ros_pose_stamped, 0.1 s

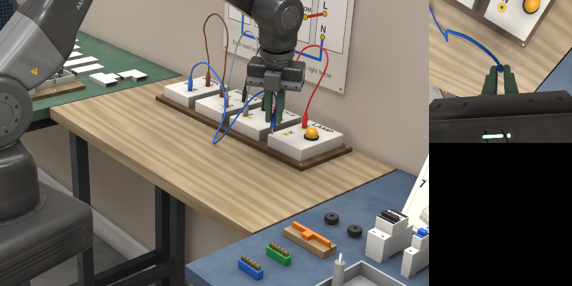R 602 -198 925, 9 4 -100, 40 -92 0, 10. Base. Camera -528 -939 1473, 71 57 -41, 63 -77 3
pose: {position: {x: 0.6015, y: -0.1978, z: 0.9254}, orientation: {x: -0.978, y: -0.203, z: -0.047, w: 0.009}}
gripper: {position: 0.0103}
base: {forward: 0.0000, left: 0.0000, turn_left: 0.000}

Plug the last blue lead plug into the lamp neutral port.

pose: {position: {x: 0.6313, y: -0.1871, z: 0.9258}, orientation: {x: -0.978, y: -0.146, z: -0.148, w: 0.021}}
gripper: {position: 0.0001}
base: {forward: 0.0001, left: -0.0001, turn_left: 0.000}
